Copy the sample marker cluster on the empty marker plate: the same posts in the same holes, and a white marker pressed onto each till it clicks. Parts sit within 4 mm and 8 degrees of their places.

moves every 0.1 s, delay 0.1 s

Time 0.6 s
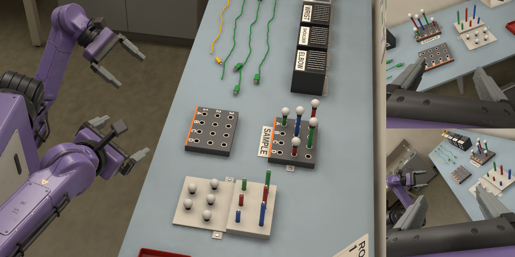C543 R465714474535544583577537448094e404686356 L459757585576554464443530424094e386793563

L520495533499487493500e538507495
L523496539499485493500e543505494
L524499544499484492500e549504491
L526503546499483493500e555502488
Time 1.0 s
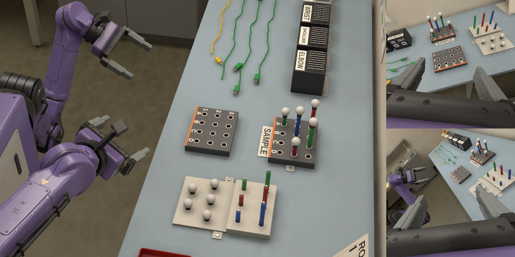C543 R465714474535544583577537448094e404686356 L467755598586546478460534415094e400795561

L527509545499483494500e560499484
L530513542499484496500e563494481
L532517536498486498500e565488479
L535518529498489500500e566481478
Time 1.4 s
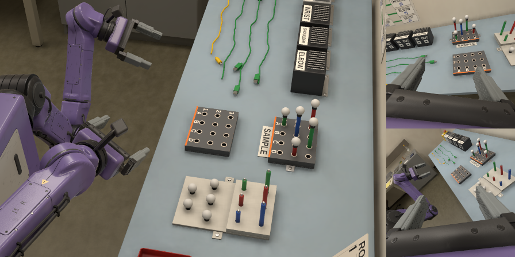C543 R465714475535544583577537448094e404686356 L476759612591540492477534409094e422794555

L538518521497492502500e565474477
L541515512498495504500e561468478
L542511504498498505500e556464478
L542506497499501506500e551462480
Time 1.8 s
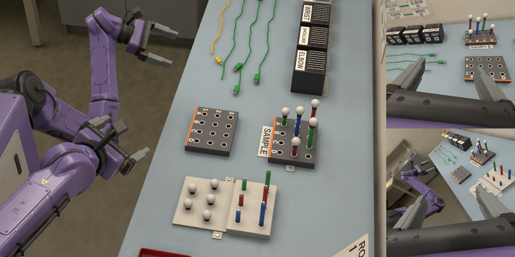C543 R465714475535544583577537448094e404686356 L490764619591542498484530406094e443784547

L540501492499503505500e545460481
L537497488500505505500e538461483
L532494486501505505500e530463484
L527493486502506504500e523468487
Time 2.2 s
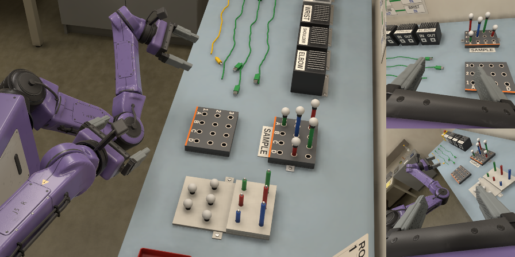C543 R465714475535544583577537448094e404686356 L504765616588547494478528407094e457770541

L521492487502505503500e517474489
L514493490501504502500e512481493
L508495494e507488496
L504498497500501501500e503495498
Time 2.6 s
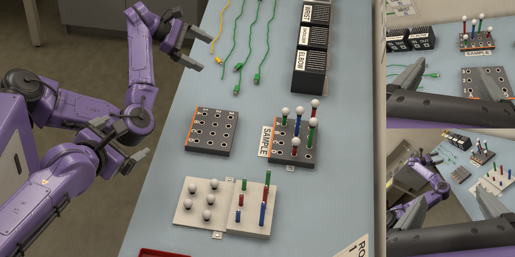C543 R465714474535544583577537448094e404686356 L511763612586551490472529409094e462762538

Le501498500
hold
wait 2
L499500502
L499500504499498500500e503494500
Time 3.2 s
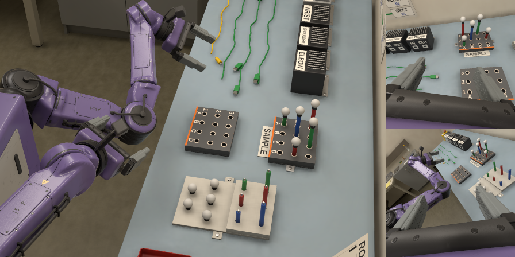C543 R465714474535544583577537448094e404686356 L511762611585551489471529409094e462762538

L498501508497496500500e506488499
L498502511495493501500e509480498
L497503514494491501500e510475499
L497504515492490502500e511469499
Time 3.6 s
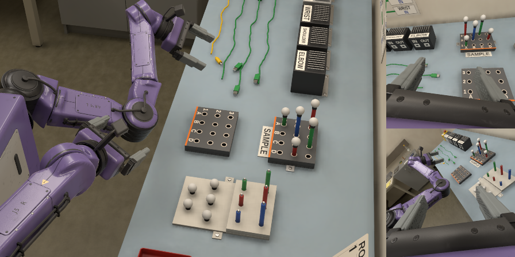C543 R465714474535544583577537448094e404686356 L511763615586551492477524406094e465756538

L498507514490489502500e512461499
L499510511488489503500e512453498
L503512505486490504500e510447499
L507512497485492504500e507443499
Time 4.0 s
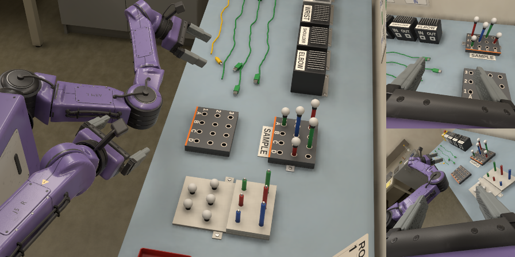C543 R465714475535544583577537448094e404686356 L510766619585552496488512401094e469741538

L513510488484495504500e502439500
Re500499500 L518507479485498504500e498437500
L524501470486502504500e492433502
L529493462487505504500e487433502
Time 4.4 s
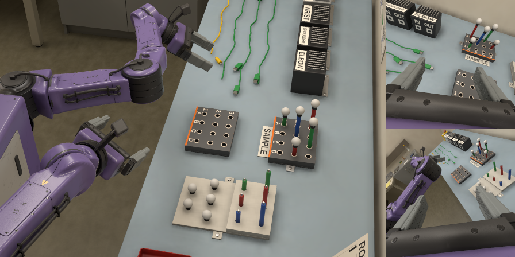C543 R465713475535544583577537448094e404686356 L515769615583555490493493400094e469719538

L533484456489508503500e481434503
L535473452492511501500e475437503
L536462449496513499500e470439504
L534452449499514497500e466443504
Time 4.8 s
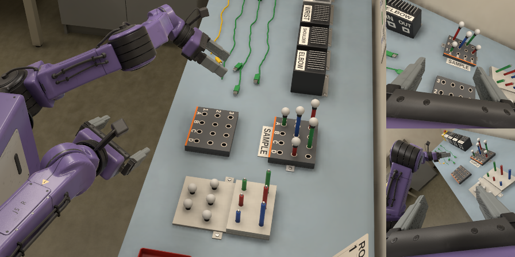C543 R465714475535544583577537448094e404686356 L528762597580554473482479404094e461696539

L532443451502514495500e463448505
L528438455504513494500e461454505
L523435459506512492500e461460505
L518435464507510491500e462465505
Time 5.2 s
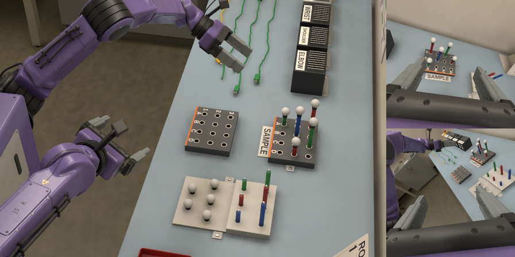C543 R465714474535544583577537448094e404686356 L538744582578551464467484407094e448679541

L514437469508509491500e464471505
L510442474507507491500e468477505
L506450480507505492500e473483504
L504460485505504493500e478487503
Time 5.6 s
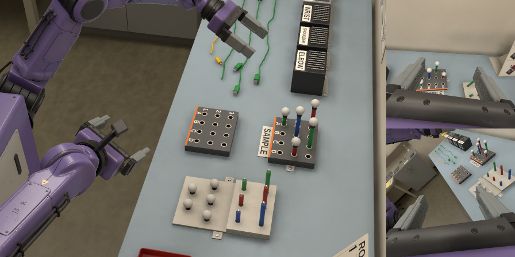C543 R465714474535544583577537448094e404686356 L542722571580545460457496410094e436670542

L502471490504503495500e485492502
L501483494e492495502
hold
hold
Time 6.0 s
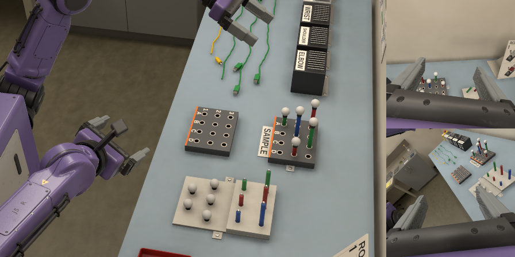C543 R465714474535544583577537448094e404686356 L543713567581543459454503411094e432668543

hold
hold
L501502499
L503507498500499500500
L508516495500498501500e504504504
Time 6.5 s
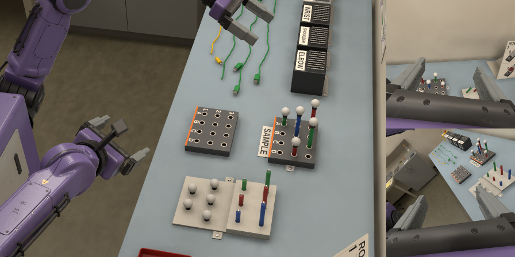C543 R465714474535544583577537448094e404686356 L544713567581542459454503411094e432668543

L513527491500497502500e506506507
L518537487499497503500e509509510
L520547483499496504500e512511511
L521554478499494505500e514513514
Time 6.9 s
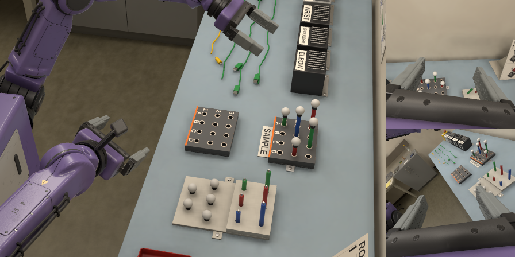C543 R465714474535544583577537448094e404686356 L549725563581545462457501410094e436671546

L521561473499492506500e515515516
L519564468498491507500e515517517
L514567464498490509500e516520519
L509566461498489510500e515522520
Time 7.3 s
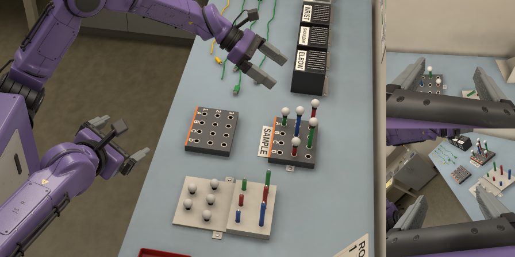C543 R465714474535544583577537448094e404686356 L556747552580551469466496406094e441677552

L503563458499489511500e514524521
L497557458499488512500e513525521
L491550458500488513500e511526522
L485541460500489514500e509526522
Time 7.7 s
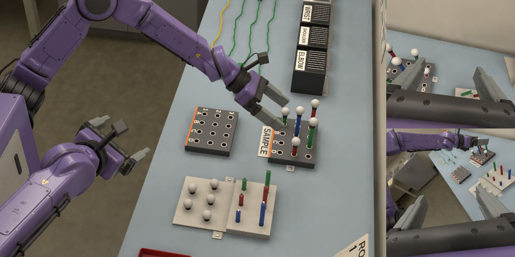C543 R465714474535544583577537448094e404686356 L556768538576562480481491402094e446686559

L481532464501490514500e507526522
L477523469502491515500e505525520
L475515474503491514500e503524520
L474507480503493513500e501523519
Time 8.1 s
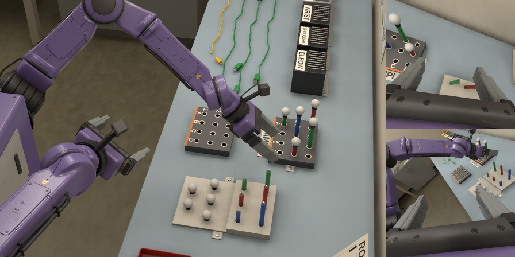C543 R465714474535544583577537448094e404686356 L550777527567573489493491401094e448695566

L475501486503494512500e499522519
L476496492504495511500e498520517
L479493496504496510500e498518515
L482491499504497508500e497514512
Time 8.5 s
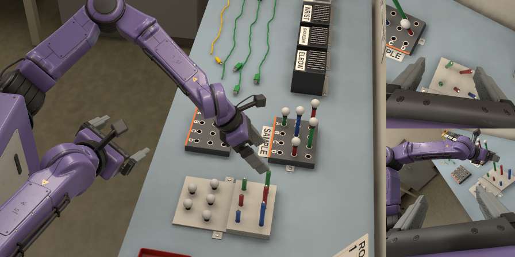C543 R465714474535544583577537448094e404686356 L540777522556583498502496400094e448702573

L485491501503498506500e497512510
L488492502503499505500e497509508
L492494503502499503500e498506505
Le500503502
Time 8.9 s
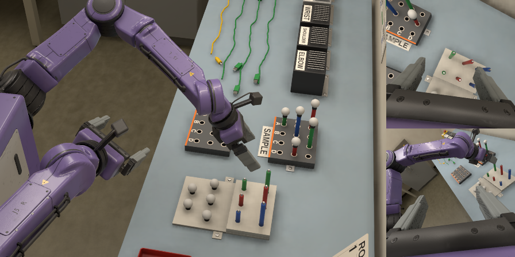C543 R465714474535544583577537448094e404686356 L536774523551586501504499400094e447705576

L498499501
hold
hold
hold
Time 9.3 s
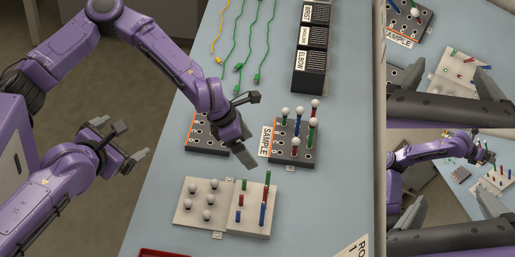C543 R465714474535544583577537448094e404686356 L535774523550587502505500400094e447706576

L499502501500500501460
L497506503500500501460
L497512503500500500460
L498519502500500500500
L499531501
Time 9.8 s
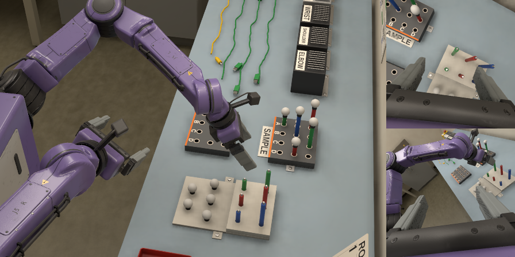C543 R465714475535544583577537448094e404686356 L534778524549587502505500400071e447706577

L499543501500500500460e509514497
L499551501500500500472e511516495
L499551501e512518494
L499545501e511517494
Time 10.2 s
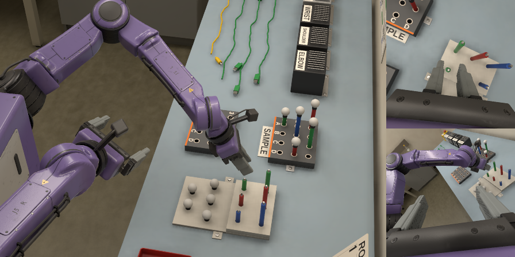C543 R465714474535544583577537448094e404686356 L534793524549587503505500400028e450711575

L499537500500500500500
L499527500
L499520500
hold
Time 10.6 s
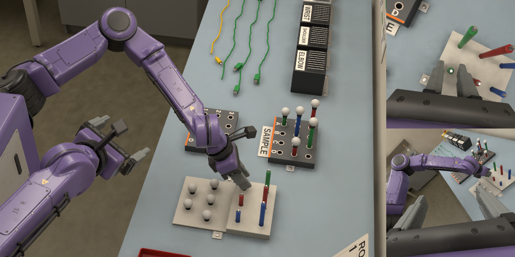C543 R465714474535544583577537448094e404686356 L534805524549587503505500400028e453715573

L499505500
hold
hold
L500500500500500500472
hold
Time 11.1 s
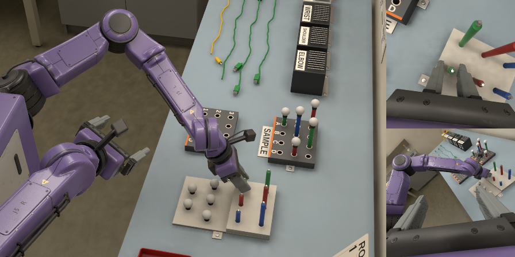C543 R465714474535544583577537448094e404686356 L533806524549587503505500400028e454716573

hold
hold
L500493500
L500481500
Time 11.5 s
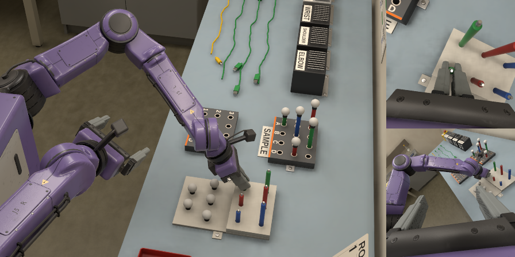C543 R465714474535544583577537448094e404686356 L533806524549587503505500400011e453716573

L498470507500499500500
L493467522500497500500
L487472540500494500500e469499531
L482482554500492500500e462509537
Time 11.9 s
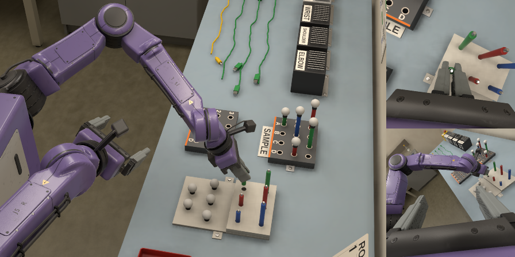C543 R465714474535544583577537448094e404686356 L532795530549587504508500400011e447713579

L479491562500490501500e457516538
L478497566501489501500e456523535
L477499566501488501500e453526532
L477500566501488500500e454533527
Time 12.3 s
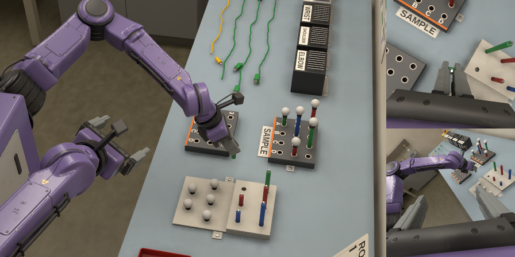C543 R465714475535544583577537448094e404686356 L525793550548587509518500402011e431720592

L477501566500488500500
L477501567501488500500
L478501568501488500500
L478501567501488501500
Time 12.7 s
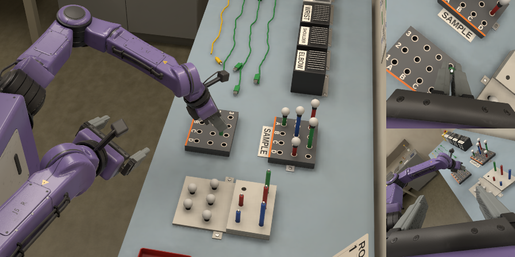C543 R465714475535544583577537448094e404686356 L518792573547587515532500405011e415734599

L478503564501489501500
L479505559501491501500
L483510547501494500500
L489515531501496500500
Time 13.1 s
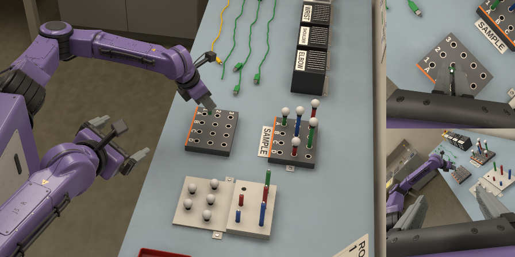C543 R465714474535544583577537448094e404686356 L511793594544587521543500410011e403744600

L495515514
L499510505
hold
hold
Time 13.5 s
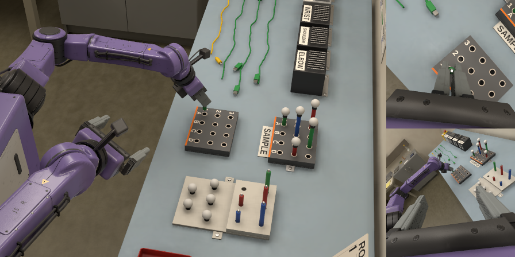C543 R465714475535544583577537448094e404686356 L509798600544587523545501411011e402745600

hold
L499506499
L499511498
L499515499
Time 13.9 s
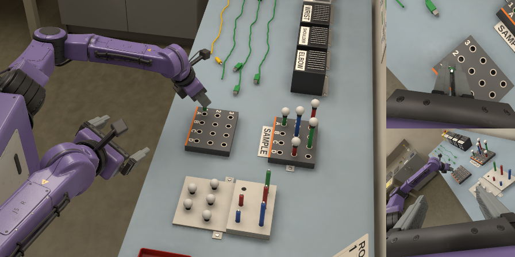C543 R465714475535544583577537448094e404686356 L509800600544587523545501411011e402745600

L499514499
L499515500
L499516500
L500512500
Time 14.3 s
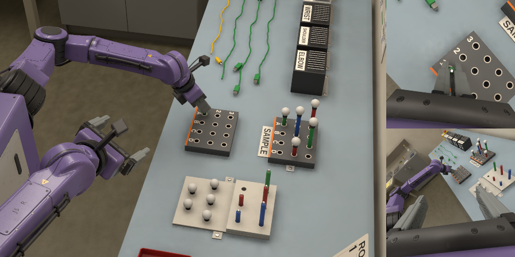C543 R465714475535544583577537448094e404686356 L509806600544587523545501411011e403745600

hold
hold
hold
L499501500499500500517
hold
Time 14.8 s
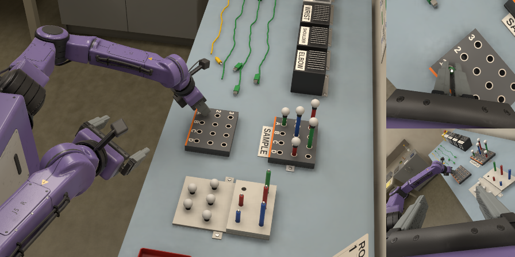C543 R465714474535544583577537448094e404686356 L509806600544587523545501411011e403745600

L500500500
hold
L500497500
L500488500
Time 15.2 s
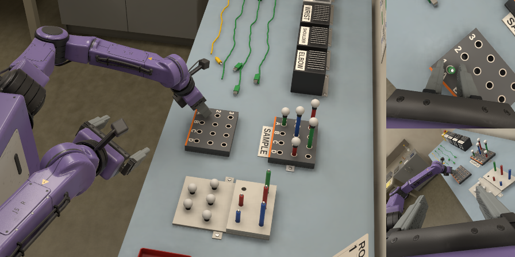C543 R465714475535544583577537448094e404686356 L509807600544587522545500411028e403745600

L500476499
L502465492500502500500e499501500
L505459483500503500500e504498500
L509464467500506500500e511491501
